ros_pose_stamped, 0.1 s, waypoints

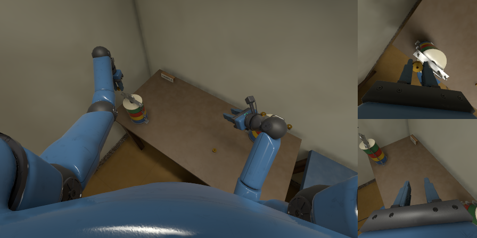R 481 -209 1108, 64 39 -66, 59 -81 9, 36. L 663 405 1034, 0 0 -100, 1 -100 0, 26. Base. Camera 97 5 1697, 50 4 -87, 7 -100 0
right_pose: {position: {x: 0.4812, y: -0.2087, z: 1.1081}, orientation: {x: -0.861, y: -0.299, z: -0.401, w: 0.089}}
right_gripper: {position: 0.0363}
left_pose: {position: {x: 0.6631, y: 0.4049, z: 1.0342}, orientation: {x: 1.000, y: 0.007, z: -0.001, w: 0.002}}
left_gripper: {position: 0.0260}
base: {forward: 0.0000, left: 0.0000, turn_left: 0.000}

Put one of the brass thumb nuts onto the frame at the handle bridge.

right_pose: {position: {x: 0.4806, y: -0.2080, z: 1.1080}, orientation: {x: -0.861, y: -0.299, z: -0.401, w: 0.089}}
left_pose: {position: {x: 0.6644, y: 0.4051, z: 1.0297}, orientation: {x: 1.000, y: 0.004, z: 0.000, w: 0.000}}
left_gripper: {position: 0.0000}
base: {forward: 0.0001, left: 0.0002, turn_left: 0.000}
